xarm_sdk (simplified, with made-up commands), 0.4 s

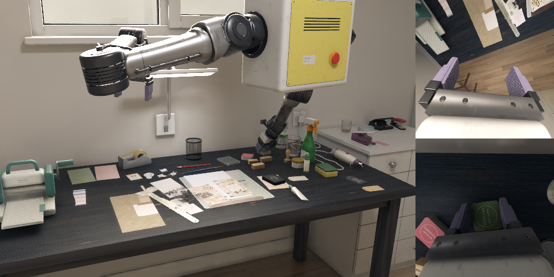R 617 -464 29, 57 -1 -82, -2 -100 0, 55. L 319 407 442, 9 -1 -100, -74 -67 -7, 94. Base. Camera -871 953 670, 78 -56 -28, -58 -82 1
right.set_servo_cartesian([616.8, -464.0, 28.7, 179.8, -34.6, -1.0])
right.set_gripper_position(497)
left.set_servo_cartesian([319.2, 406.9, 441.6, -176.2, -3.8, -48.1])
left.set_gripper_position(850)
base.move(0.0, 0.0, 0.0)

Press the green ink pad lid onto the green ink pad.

right.set_servo_cartesian([610.4, -462.4, 22.7, 179.8, -34.6, -1.0])
right.set_gripper_position(407)
left.set_servo_cartesian([318.6, 407.6, 441.8, -176.2, -3.8, -48.1])
base.move(0.0, 0.1, 0.0)
